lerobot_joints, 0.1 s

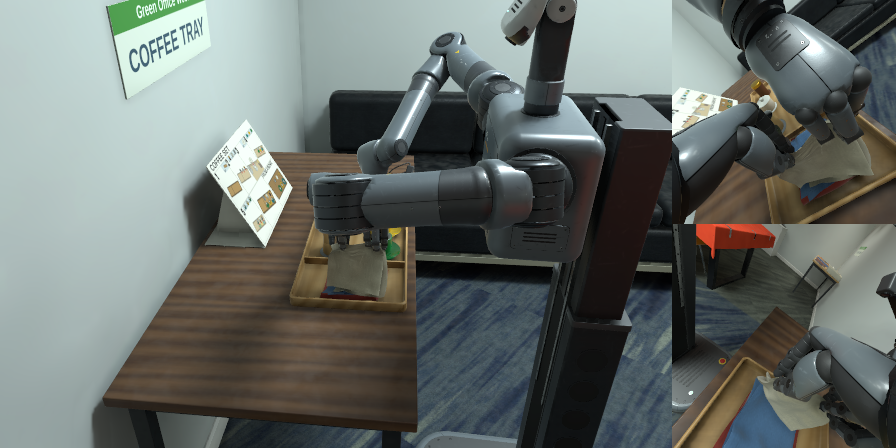R joints 85 90 -109 142 108 -31 -46, 346 -145 160, -5 0 -100, -4 100 0, 2, tips 16 36 124, 24 51 125, 6 58 126, -13 49 122. L joints 85 34 -94 106 86 -32 2, 442 -141 160, -6 1 -100, -4 100 1, 0, tips 17 -35 124, 24 -49 125, 6 -55 124, -13 -47 121. Torso joints 733. Base. Camera 260 1018 868, 15 -86 -49, -99 -16 -2
{"right_j1.pos": 85.3, "right_j2.pos": 90.1, "right_j3.pos": -109.1, "right_j4.pos": 141.8, "right_j5.pos": 108.5, "right_j6.pos": -30.5, "right_j7.pos": -45.6, "right_grip.pos": 2, "right_thumb_x.pos": 16.3, "right_thumb_y.pos": 36.0, "right_thumb_z.pos": 123.8, "right_index_x.pos": 23.8, "right_index_y.pos": 50.7, "right_index_z.pos": 124.8, "right_middle_x.pos": 5.6, "right_middle_y.pos": 57.6, "right_middle_z.pos": 125.9, "right_ring_x.pos": -12.7, "right_ring_y.pos": 49.1, "right_ring_z.pos": 121.8, "left_j1.pos": 85.2, "left_j2.pos": 34.0, "left_j3.pos": -94.5, "left_j4.pos": 106.5, "left_j5.pos": 86.2, "left_j6.pos": -32.1, "left_j7.pos": 1.7, "left_grip.pos": 0, "left_thumb_x.pos": 16.6, "left_thumb_y.pos": -35.2, "left_thumb_z.pos": 123.5, "left_index_x.pos": 23.7, "left_index_y.pos": -49.4, "left_index_z.pos": 124.6, "left_middle_x.pos": 5.6, "left_middle_y.pos": -54.5, "left_middle_z.pos": 123.6, "left_ring_x.pos": -12.6, "left_ring_y.pos": -47.5, "left_ring_z.pos": 120.8, "t1.pos": 732.6, "forward.pos": 0.0, "left.pos": 0.0, "turn_left.pos": 0.0}

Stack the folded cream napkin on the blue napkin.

{"right_j1.pos": 83.5, "right_j2.pos": 89.8, "right_j3.pos": -109.8, "right_j4.pos": 140.4, "right_j5.pos": 108.6, "right_j6.pos": -29.8, "right_j7.pos": -48.1, "right_grip.pos": 0, "right_thumb_x.pos": 18.0, "right_thumb_y.pos": 47.6, "right_thumb_z.pos": 120.3, "right_index_x.pos": 22.7, "right_index_y.pos": 43.1, "right_index_z.pos": 121.8, "right_middle_x.pos": 5.6, "right_middle_y.pos": 51.7, "right_middle_z.pos": 123.3, "right_ring_x.pos": -12.8, "right_ring_y.pos": 47.6, "right_ring_z.pos": 121.3, "left_j1.pos": 84.6, "left_j2.pos": 31.4, "left_j3.pos": -95.6, "left_j4.pos": 104.1, "left_j5.pos": 84.9, "left_j6.pos": -30.9, "left_j7.pos": 2.3, "left_grip.pos": 0, "left_thumb_x.pos": 18.0, "left_thumb_y.pos": -46.2, "left_thumb_z.pos": 119.9, "left_index_x.pos": 23.5, "left_index_y.pos": -41.4, "left_index_z.pos": 121.8, "left_middle_x.pos": 5.6, "left_middle_y.pos": -54.9, "left_middle_z.pos": 123.3, "left_ring_x.pos": -12.5, "left_ring_y.pos": -47.4, "left_ring_z.pos": 120.8, "t1.pos": 735.1, "forward.pos": 0.0, "left.pos": 0.0, "turn_left.pos": 0.0}
